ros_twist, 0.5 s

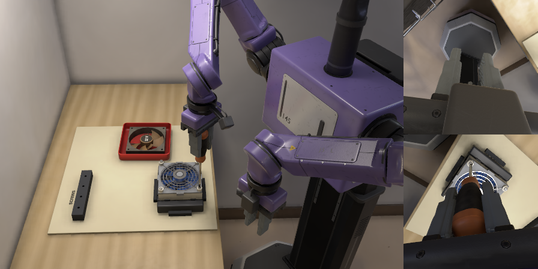R 379 -83 225, 0 1 -100, 94 34 0, 30. L 371 156 184, 0 0 -100, 24 -97 0, 26. Camera 793 625 948, -39 -66 -64, -87 49 2

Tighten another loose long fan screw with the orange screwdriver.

right_twist: {linear: {x: 0.001, y: 0.000, z: 0.004}, angular: {x: 0.01, y: 0.00, z: 0.06}}
right_gripper: {position: 0.020}
left_twist: {linear: {x: 0.000, y: 0.000, z: 0.000}, angular: {x: 0.00, y: 0.00, z: 0.00}}
left_gripper: {position: 0.026}
